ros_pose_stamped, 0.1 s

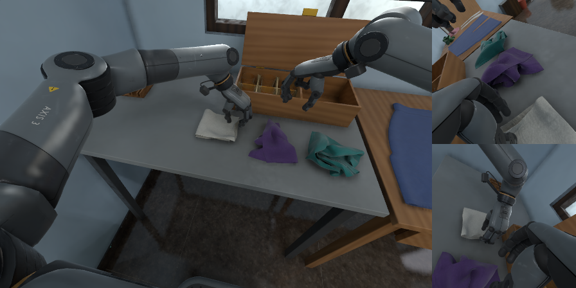R 599 -115 188, 0 1 -100, 57 82 0, 40, tips 17 19 124, 26 75 125, 6 75 125, -13 41 67. L 652 52 38, 1 7 -100, 4 100 7, 26, tips 17 -26 124, 25 -68 125, 6 -68 124, -13 -41 66. Base. Head 12 49. Camera 127 16 506, 65 13 -75, 20 -98 0
right_pose: {position: {x: 0.5991, y: -0.1151, z: 0.1880}, orientation: {x: -0.299, y: -0.954, z: -0.003, w: 0.002}}
right_gripper: {position: 0.0397}
right_thumb: {thumb_x: 0.0166, thumb_y: 0.0189, thumb_z: 0.1235}
right_index: {index_x: 0.0261, index_y: 0.0751, index_z: 0.1245}
right_middle: {middle_x: 0.0056, middle_y: 0.0751, middle_z: 0.1245}
right_ring: {ring_x: -0.0132, ring_y: 0.0408, ring_z: 0.0667}
left_pose: {position: {x: 0.6520, y: 0.0519, z: 0.0383}, orientation: {x: 0.020, y: 0.999, z: 0.037, w: 0.003}}
left_gripper: {position: 0.0259}
left_thumb: {thumb_x: 0.0168, thumb_y: -0.0256, thumb_z: 0.1235}
left_index: {index_x: 0.0254, index_y: -0.0681, index_z: 0.1245}
left_middle: {middle_x: 0.0056, middle_y: -0.0677, middle_z: 0.1245}
left_ring: {ring_x: -0.0132, ring_y: -0.0406, ring_z: 0.0662}
base: {forward: 0.0000, left: 0.0000, turn_left: 0.000}
head: {pan: 0.202, tilt: 0.851}

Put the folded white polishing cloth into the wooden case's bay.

right_pose: {position: {x: 0.5991, y: -0.1151, z: 0.1879}, orientation: {x: -0.299, y: -0.954, z: -0.003, w: 0.002}}
right_gripper: {position: 0.0401}
right_thumb: {thumb_x: 0.0167, thumb_y: 0.0182, thumb_z: 0.1236}
right_index: {index_x: 0.0260, index_y: 0.0752, index_z: 0.1245}
right_middle: {middle_x: 0.0056, middle_y: 0.0747, middle_z: 0.1245}
right_ring: {ring_x: -0.0133, ring_y: 0.0408, ring_z: 0.0668}
left_pose: {position: {x: 0.6508, y: 0.0426, z: 0.0491}, orientation: {x: 0.020, y: 1.000, z: 0.010, w: 0.000}}
left_gripper: {position: 0.0298}
left_thumb: {thumb_x: 0.0169, thumb_y: -0.0237, thumb_z: 0.1234}
left_index: {index_x: 0.0253, index_y: -0.0697, index_z: 0.1244}
left_middle: {middle_x: 0.0056, middle_y: -0.0707, middle_z: 0.1245}
left_ring: {ring_x: -0.0135, ring_y: -0.0403, ring_z: 0.0657}
head: {pan: 0.203, tilt: 0.848}
